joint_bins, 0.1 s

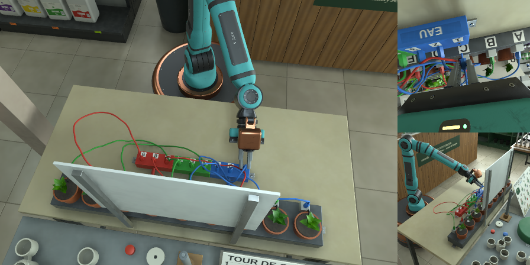R joints -28 -1 120 -84 19 95, 730 269 90, 86 9 -50, -10 99 0, 15. Camera 1138 201 1023, -48 -10 -87, -17 99 -2

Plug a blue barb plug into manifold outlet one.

128 128 128 126 128 130 0
